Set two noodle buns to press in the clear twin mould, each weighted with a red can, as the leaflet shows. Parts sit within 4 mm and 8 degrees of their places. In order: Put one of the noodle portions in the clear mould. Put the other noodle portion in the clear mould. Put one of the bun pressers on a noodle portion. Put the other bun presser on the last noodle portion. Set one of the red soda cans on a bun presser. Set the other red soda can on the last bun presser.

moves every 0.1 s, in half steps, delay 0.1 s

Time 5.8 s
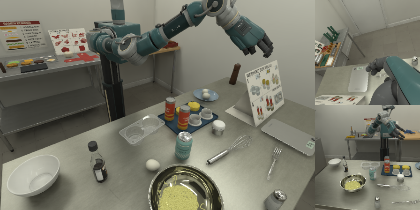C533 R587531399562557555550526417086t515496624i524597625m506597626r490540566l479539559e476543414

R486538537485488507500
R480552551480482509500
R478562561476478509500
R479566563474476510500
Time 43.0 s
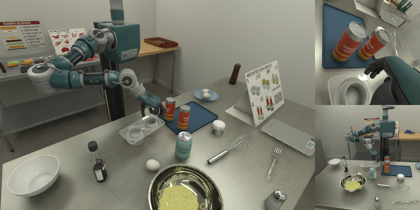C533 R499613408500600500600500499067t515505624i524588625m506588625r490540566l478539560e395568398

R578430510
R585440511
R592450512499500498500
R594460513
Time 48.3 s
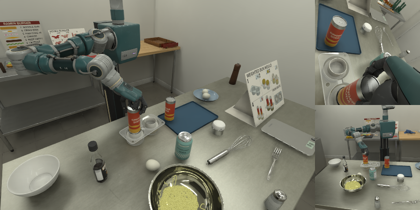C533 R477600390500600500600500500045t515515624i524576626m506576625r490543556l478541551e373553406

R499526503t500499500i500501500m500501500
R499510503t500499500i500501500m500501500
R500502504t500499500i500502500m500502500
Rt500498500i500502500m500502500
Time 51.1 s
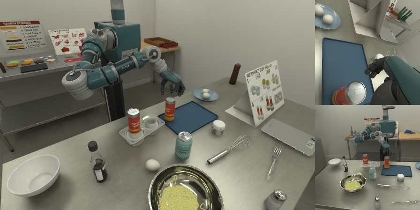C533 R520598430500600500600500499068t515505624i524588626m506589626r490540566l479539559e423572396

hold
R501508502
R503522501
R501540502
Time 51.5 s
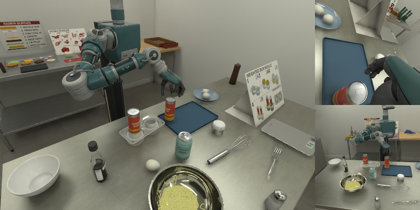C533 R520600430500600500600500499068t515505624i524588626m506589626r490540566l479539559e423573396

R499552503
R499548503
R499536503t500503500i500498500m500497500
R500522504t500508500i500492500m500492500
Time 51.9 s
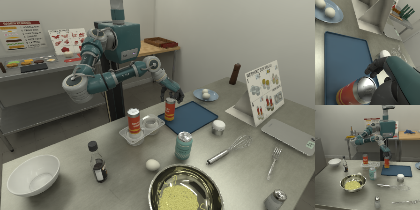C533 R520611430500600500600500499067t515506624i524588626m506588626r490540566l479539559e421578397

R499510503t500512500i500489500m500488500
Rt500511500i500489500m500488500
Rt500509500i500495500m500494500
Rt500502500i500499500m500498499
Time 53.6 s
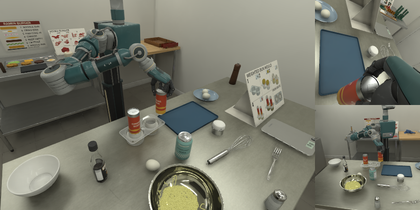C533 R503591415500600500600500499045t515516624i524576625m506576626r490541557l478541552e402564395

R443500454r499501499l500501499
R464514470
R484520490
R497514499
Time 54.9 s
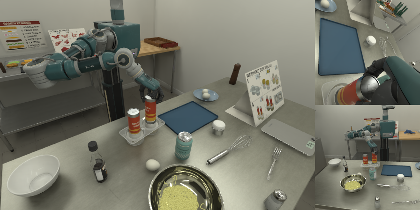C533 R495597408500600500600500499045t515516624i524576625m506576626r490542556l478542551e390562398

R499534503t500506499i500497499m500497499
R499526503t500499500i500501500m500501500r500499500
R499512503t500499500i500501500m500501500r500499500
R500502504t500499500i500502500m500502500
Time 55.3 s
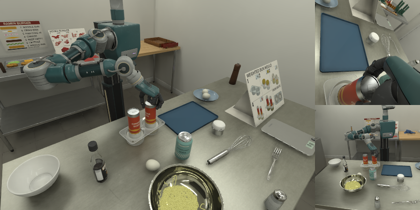C533 R495605407500600500600500499049t515514624i524578625m506577626r490542556l478542551e389564399

Rt500498500i500502500m500502500
Rt500495500i500505500m500506500r500500501l500499501
Rt500491500i499509500m500510500r500498503
Rt500493500r500499506l501498505
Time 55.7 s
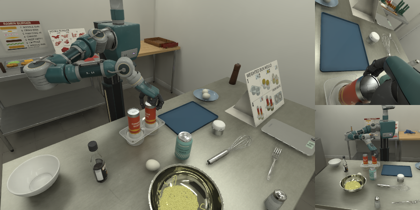C533 R495605407500600500600500499057t515510624i524582625m506582626r490541557l478541552e389564399

Rt500497500r500499504l501499503
Rl501498503
R499496503r500501504l501499503
R499484503r500500504
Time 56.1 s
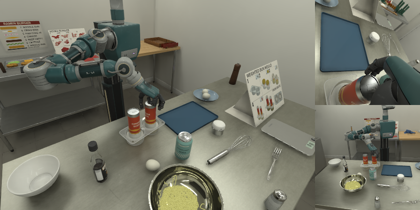C533 R495605407500600500600500499068t515505624i523588625m506589626r490540562l479539556e389564399

R500466504t500497500i500503500m500503500r500501503
R499438507t500492500i500509500m500508500r500500502l500500501
R493414510t500487500i500513500m500513500l500500501
R484404518t500486499i500513499m500514500l500500501
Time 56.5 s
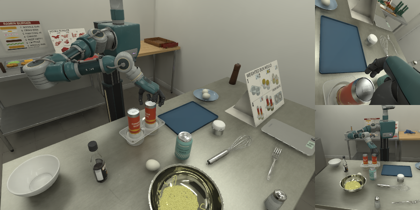C533 R494595408500600500600500499080t515500625i523595626m506594626r490540566l479539558e390561398

R476410524i500508499
R476436524t500496499m500504499
R481464520
R491484513
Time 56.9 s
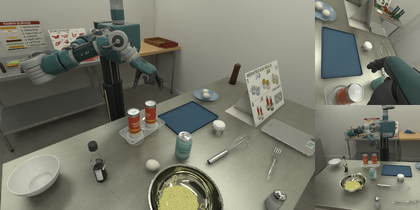C533 R490579412500600500600500499096t515488623i524606624m506606625r490540566l479539559e388557398

hold
hold
hold
hold
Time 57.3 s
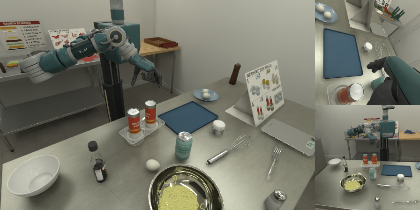C533 R489578413500600500600500500096t515488623i524606624m506606625r490540566l479539559e388557398

hold
hold
hold
hold
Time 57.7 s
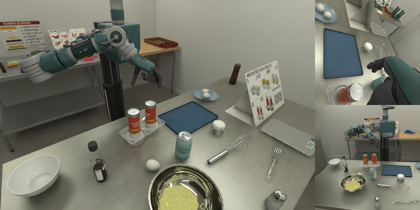C533 R489578413500600500600500500096t515488623i524606624m506606625r490540566l479539559e388557398

hold
hold
hold
hold
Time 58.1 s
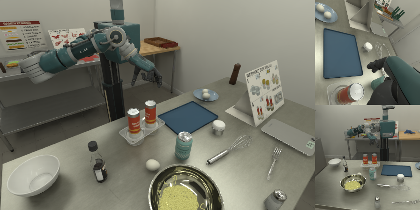C533 R489578413500600500600500500096t515488623i524606624m506606625r490540566l479539559e388557398

done
